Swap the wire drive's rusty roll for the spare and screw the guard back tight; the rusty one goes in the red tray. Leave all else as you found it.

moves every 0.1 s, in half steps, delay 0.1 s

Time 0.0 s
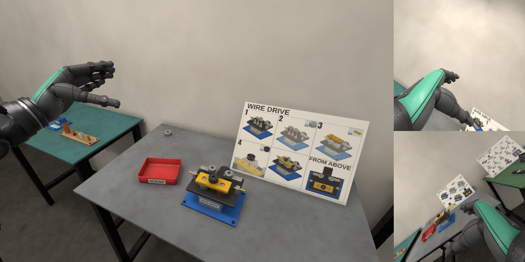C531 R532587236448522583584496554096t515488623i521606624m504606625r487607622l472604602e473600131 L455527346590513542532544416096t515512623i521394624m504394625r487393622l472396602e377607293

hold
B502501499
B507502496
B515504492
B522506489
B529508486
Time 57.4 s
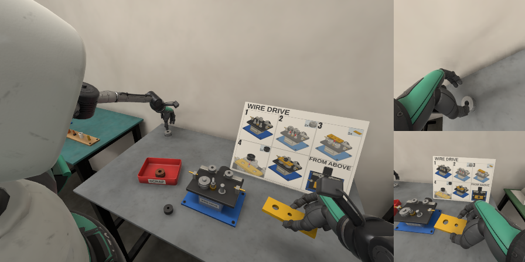C531 R555595314457583536562499578024t516519624i516572625m506545563r490542556l478542551e553551193 L457626475500600500476500403056t515489624i524418625m506418626r490460566l479461560e408551384

L485498485e470504497
L491498491e480502496
Le492500498
hold
hold
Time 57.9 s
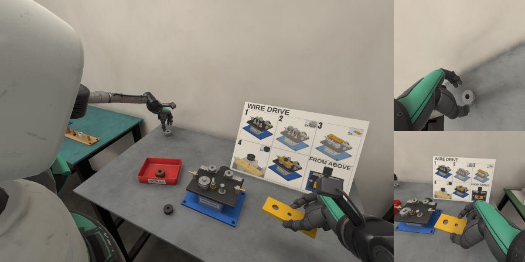C531 R555595314457583536562498578024t516519624i516572625m506545563r490542556l478542551e553551193 L454626472500600501476501403056t515489624i524418625m506418626r490460566l479461560e402550383

hold
hold
L500522500t500495500i500505500m500505500
L501544498
L501552498t500495500i500505500m500505500
L501542498t500496500i500505500m500506500
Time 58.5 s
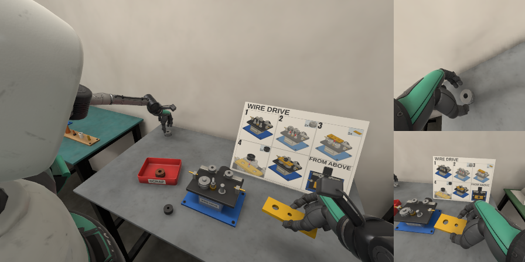C531 R555595314457583536562498578024t516519624i516572625m506545563r490542556l478542551e553551193 L454630472500600500476500403049t515485624i524422625m506421626r490460566l479461560e404552383

L500524500t500496500i500505500m500505500
L498508499500500500500t500496500i500505500m500506500
L500498500t500496500i500505500m500506500
Rt503528492i502472491r500501499 Lt500496500i500505500m500501500
L500500500t500495499i499502500m500503499
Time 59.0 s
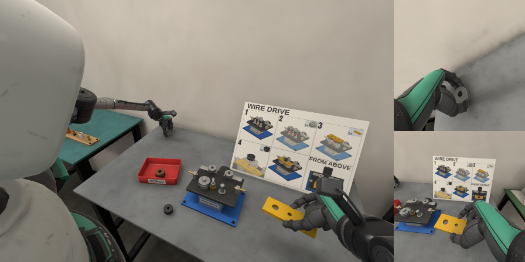C531 R555595314457583536562499578024t516519624i516572625m506545563r490542556l478542551e553551193 L455636472500600500476500403037t515480625i524428626m506429626r490460566l479461560e405555383

Lt501484496i499507498m500508497r500500498l500499498
Lt502479494i499509497m500510496r500500497l501500497
L500496500t502480495r500500497l501499497
L502478496t502479495i498510498m499511497r500500497l501499497
L506456489t501480495r500500497
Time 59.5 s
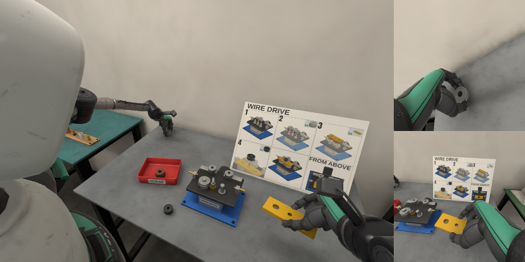C531 R555595314457583536562499578024t518519624i514572625m506545563r490543556l478542551e553551193 L455636472500600500476500403034t515478624i524430625m507430625r490460563l479461557e405555383

L520444463500502500500t501478495i498511498r500500497l500500498
Rt500528492i505472491 L536446431500504500500t502477494i499512497m500512496r500500497l500500498
L548456410500506500500t502474493i499513497m500513495l500500498e455468491
L552466401500506500500t502472491i498515496m500515494r500499497l500499498e465478492
L554472397l500499498e474484493
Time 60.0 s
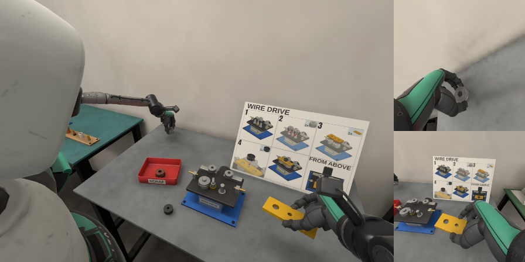C531 R555595314457583536562499578024t517519624i515572625m506545563r490543556l478542551e553551193 L461625461500600501474501403033t515478624i524430625m506430626r490460559l479460553e396548382

L556472398498504499500e481490494
L553472399498506499500m500514495r499499499l500499499e490490497
L554474397497506501500e498490499
L554472397497506501500e506488501
L554474397r500498499e514488503
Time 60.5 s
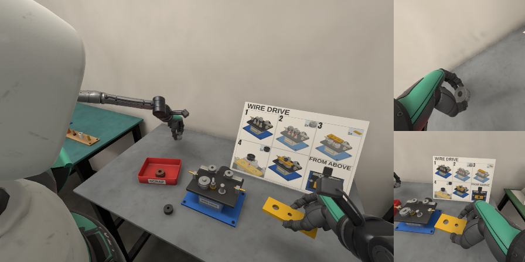C531 R555595314457583536562499578024t516519624i515572625m506545563r490543556l478542551e553551193 L475618436501600501470501405033t515478624i524430625m506430625r490458557l478458551e392545380

L554472397500504500500e522486505
L554474397500506500500e528488507
L554474397e536482509
L554474397497506501500
L554474397497506501500
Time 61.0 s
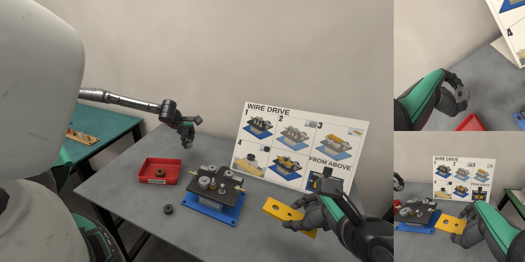C531 R555595314457583536562499578024t516519624i515572625m506545563r490543556l478542551e553551193 L488612410501600502466502406033t515478624i524430625m506430625r490457556l478458551e397542381

L553474399
L553474399500504500500e567476503
L554472397500506500500e573472499
L554472397500506500500e575472496
L554472397497506501500
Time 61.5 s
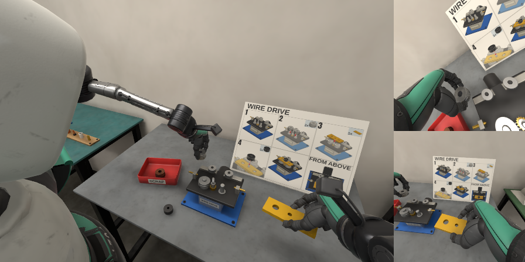C531 R555595314457583536562499578024t516519624i515572625m506545563r490543556l478542551e553551193 L502605385501600502463502407033t515478624i524430625m506430625r490457556l478458551e413536383

Rt500528492i504471491 L553474399
L552476401500504500500
L544492412500504500500e578486479
L535508428498504499500
L520524459
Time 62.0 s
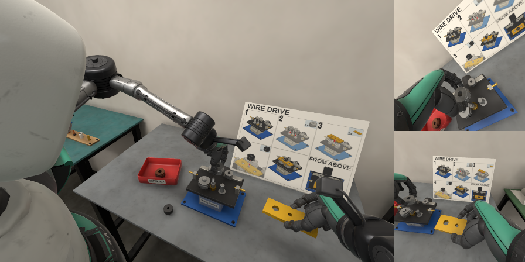C531 R555595314457583536562499578024t513520624i516572626m506545563r490543556l478542551e553551193 L516600361501600502459502409033t515478624i524430625m506430625r490457556l478458551e434532379

Rt505527492 L509532484500502500500
L500524500
Lt501472492
hold
hold
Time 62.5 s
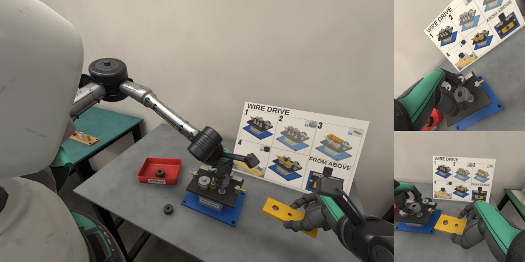C531 R555595314457583536562499578024t515519624i516572626m506545563r490543556l478542551e553551193 L518606355501600502458502409033t515478624i524430625m506430625r490457556l478458551e440534377

hold
hold
hold
L500506500499500497500
L498512499
L498516499
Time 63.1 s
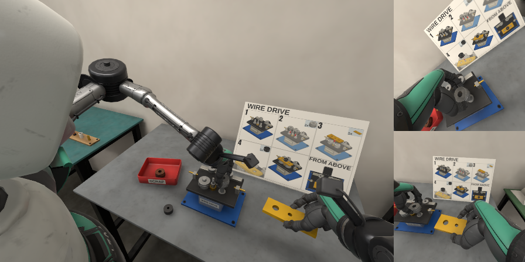C531 R555595314457583536562499578024t515519624i516572626m506545563r490543556l478542551e553551193 L519607355502600502458502409033t514478624i524430625m506430625r490457556l478458551e439535377

L500512500498500499500
L501510498
L500510500
hold
Rt504528492
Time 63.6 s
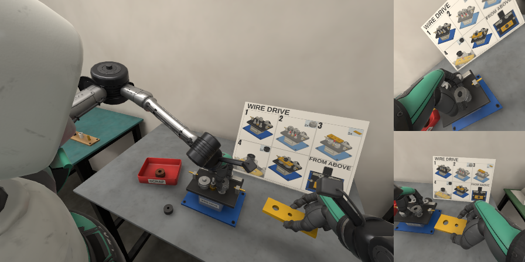C531 R555595314457583536562499578024t515519624i516572626m506545563r490543556l478542551e553551193 L519610355502600501458502409033t514478624i524430625m506430625r490457556l478458551e440537378

hold
hold
hold
L500514500
L500530500e511508497
